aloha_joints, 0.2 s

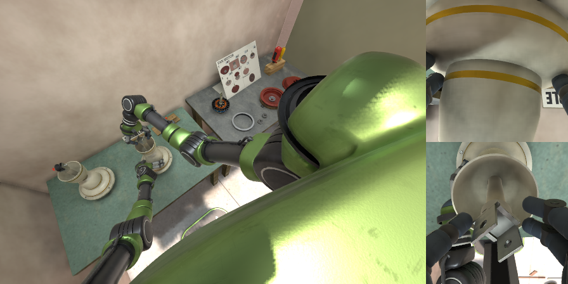R joints -15 36 61 38 -88 104, 655 -1 320, 0 -2 -100, 5 -100 2, 48, tips 0 -33 145, 12 32 146, -12 32 147. L joints -20 19 40 -65 -26 -42, 633 24 91, 46 -45 -77, 65 76 -5, 110, tips 0 64 146, 12 -66 146, -12 -60 148. Torso joints 816. Base. Camera 85 -40 1064, 38 -30 -87, -61 -79 0
[-0.357, 0.329, 0.699, -1.143, -0.459, -0.726, 0.87, 0.000, 0.064, 0.146, 0.012, -0.066, 0.146, -0.012, -0.060, 0.148, -0.260, 0.636, 1.063, 0.659, -1.543, 1.817, 0.38, 0.000, -0.033, 0.145, 0.012, 0.032, 0.146, -0.012, 0.032, 0.147, 0.816, 0.000, 0.000, 0.000]

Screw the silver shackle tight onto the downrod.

[-0.357, 0.337, 0.678, -1.159, -0.453, -0.707, 0.75, 0.000, 0.061, 0.147, 0.012, -0.058, 0.148, -0.012, -0.060, 0.148, -0.263, 0.808, 0.754, 0.652, -1.807, 1.265, 0.30, 0.000, -0.025, 0.145, 0.012, 0.024, 0.146, -0.012, 0.024, 0.147, 0.816, 0.000, 0.000, 0.000]
